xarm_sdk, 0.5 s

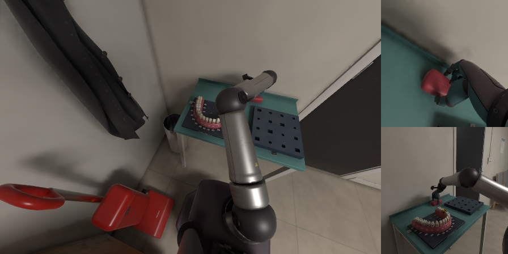R 756 11 827, 0 0 -100, 99 -11 0, 40, tips 15 9 125, 15 85 126, 6 44 75, -10 40 66, -21 40 60. Base. Camera 10 178 1416, 52 19 -83, 34 -94 0
arm.set_servo_cartesian([755.8, 11.0, 826.8, -179.9, 0.1, 83.9])
arm.set_gripper_position(354)
arm.move_thumb(14.8, 9.3, 124.5)
arm.move_index(14.8, 85.0, 125.8)
arm.move_middle(6.1, 43.6, 74.9)
arm.move_ring(-9.8, 40.4, 65.9)
arm.move_little(-21.2, 39.5, 59.7)
base.move(0.0, 0.0, 0.0)

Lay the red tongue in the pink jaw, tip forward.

arm.set_servo_cartesian([755.3, 10.8, 835.2, -179.9, 0.2, 83.9])
arm.set_gripper_position(284)
arm.move_thumb(14.9, 13.8, 124.5)
arm.move_index(14.9, 78.3, 125.8)
arm.move_middle(6.1, 43.6, 73.9)
arm.move_little(-21.2, 38.5, 59.7)
